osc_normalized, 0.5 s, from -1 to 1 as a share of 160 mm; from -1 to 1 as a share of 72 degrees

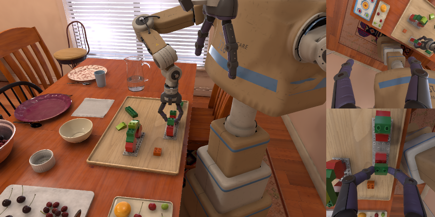R 247 -178 103, 0 0 -100, -87 49 0, 25, tips 0 -20 145, 0 21 146. L 280 163 513, 0 0 -100, 0 -100 0, 126, tips 0 75 146, 0 -74 147. Base. Camera 551 576 695, -28 -79 -55, -94 34 -1

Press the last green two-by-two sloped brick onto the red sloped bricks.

[0.003, -0.006, -0.012, -0.001, 0.003, -0.004, 0.84, 0.000, 0.000, 0.000, 0.000, 0.000, 0.000, 0.000, 0.000, 0.000, 0.000, 0.000, 0.000, -1.00, 0.000, 0.000, 0.000, 0.000, 0.000, 0.000, 0.000, 0.000, 0.000]
